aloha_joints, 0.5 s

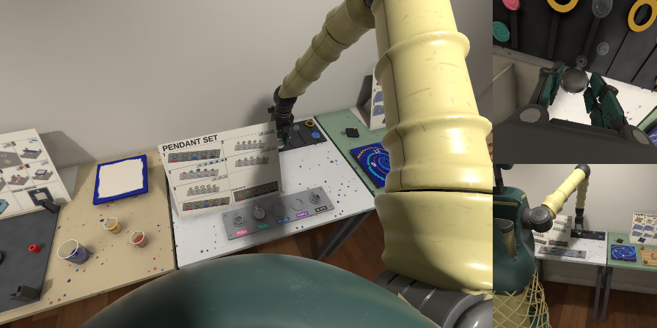R joints 118 21 7 91 -34 -30 14, 779 -363 907, -1 -1 -100, 2 -100 1, 47. Torso joints 795. Base. Head -16 51. Camera 124 -22 1637, 60 -17 -78, -28 -96 0
[2.061, 0.368, 0.118, 1.596, -0.593, -0.528, 0.239, 0.42, 0.795, 0.000, 0.000, 0.000, -0.282, 0.892]

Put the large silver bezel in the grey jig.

[2.188, 0.394, -0.040, 1.882, -0.659, -0.348, 0.271, 0.37, 0.794, 0.000, 0.000, 0.000, -0.282, 0.891]
